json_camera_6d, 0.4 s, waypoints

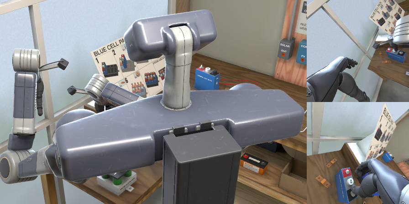R -194 64 1646, -1 85 52, 11 -52 85, 34, tips 15 22 124, 24 71 125, 7 71 125, -10 40 66, -21 39 60. L -374 3 1379, -1 85 52, 31 50 -81, 96, tips 15 12 123, 21 -106 124, 4 -106 125, -13 -107 122, -28 -104 102. Base. Camera 1085, 1 -85 -52
{"right": {"position": [-0.194, 0.064, 1.646], "rotation": [-0.994, -0.067, 0.088, 0.110, -0.516, 0.849], "gripper": 0.034, "thumb": [0.015, 0.022, 0.124], "index": [0.024, 0.071, 0.125], "middle": [0.007, 0.071, 0.125], "ring": [-0.010, 0.040, 0.066], "little": [-0.021, 0.039, 0.060]}, "left": {"position": [-0.374, 0.003, 1.379], "rotation": [0.951, -0.153, 0.267, 0.308, 0.497, -0.811], "gripper": 0.096, "thumb": [0.015, 0.012, 0.123], "index": [0.021, -0.106, 0.124], "middle": [0.004, -0.106, 0.125], "ring": [-0.013, -0.107, 0.122], "little": [-0.028, -0.104, 0.102]}, "base": [0.000, 0.000, 0.000]}

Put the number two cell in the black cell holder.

{"right": {"position": [-0.194, 0.102, 1.670], "rotation": [-0.994, -0.067, 0.088, 0.110, -0.516, 0.849], "gripper": 0.034, "thumb": [0.015, 0.022, 0.125], "index": [0.024, 0.071, 0.125], "middle": [0.007, 0.071, 0.125], "ring": [-0.010, 0.040, 0.065], "little": [-0.021, 0.040, 0.059]}, "left": {"position": [-0.374, 0.003, 1.379], "rotation": [0.951, -0.153, 0.267, 0.308, 0.498, -0.811], "gripper": 0.096, "thumb": [0.015, 0.012, 0.123], "index": [0.021, -0.106, 0.124], "middle": [0.004, -0.106, 0.125], "ring": [-0.013, -0.107, 0.122], "little": [-0.028, -0.104, 0.102]}, "base": [0.000, 0.000, 0.000]}
